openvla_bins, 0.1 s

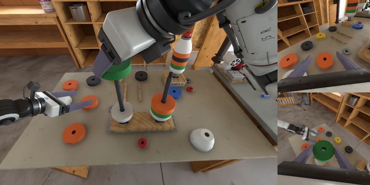R -65 -76 284, -53 13 84, 67 -54 51, 89. L -287 25 548, 44 -12 89, 85 39 -36, 110. Base. Head 0 46. Camera 489, 0 -69 -72

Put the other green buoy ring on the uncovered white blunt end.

128 133 132 128 128 128 152 128 128 128 128 128 128 218 128 128 128 128 128
